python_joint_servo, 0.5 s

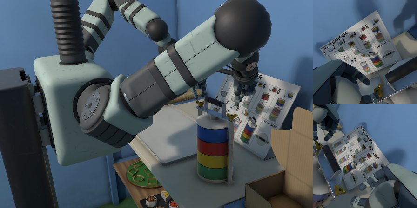R joints 140 40 47 117 28 -6 -38, 496 -87 311, -1 21 -98, 84 53 10, 8, tips 13 25 104, 13 54 105, 5 37 62, -8 34 55. L joints 140 22 54 124 58 6 29, 477 98 277, 2 -23 -97, -95 -32 5, 11, tips 13 -23 104, 13 -56 105, 5 -36 58, -8 -35 51. Torso joints 776. Base. Camera -81 -778 654, 38 85 -36, 90 -43 -6
right.servo_j([2.442, 0.695, 0.824, 2.034, 0.483, -0.105, -0.660])
right.gripper.move(0.008)
right.move_thumb(0.013, 0.025, 0.104)
right.move_index(0.013, 0.054, 0.105)
right.move_middle(0.005, 0.037, 0.062)
right.move_ring(-0.008, 0.034, 0.055)
left.servo_j([2.441, 0.390, 0.941, 2.159, 1.013, 0.096, 0.502])
left.gripper.move(0.011)
left.move_thumb(0.013, -0.023, 0.104)
left.move_index(0.013, -0.056, 0.105)
left.move_middle(0.005, -0.036, 0.058)
left.move_ring(-0.008, -0.035, 0.051)
torso.move(0.776)
base.move(0.000, 0.000, 0.000)

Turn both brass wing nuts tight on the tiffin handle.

right.servo_j([2.360, 0.560, 0.854, 2.056, 0.515, 0.067, -0.395])
right.gripper.move(0.009)
right.move_thumb(0.012, 0.024, 0.105)
right.move_index(0.013, 0.054, 0.106)
right.move_middle(0.005, 0.036, 0.063)
right.move_ring(-0.008, 0.034, 0.056)
left.servo_j([2.440, 0.402, 0.941, 2.164, 1.005, 0.102, 0.499])
left.gripper.move(0.012)
left.move_thumb(0.013, -0.022, 0.105)
left.move_index(0.012, -0.056, 0.105)
left.move_middle(0.005, -0.036, 0.061)
left.move_ring(-0.008, -0.034, 0.055)
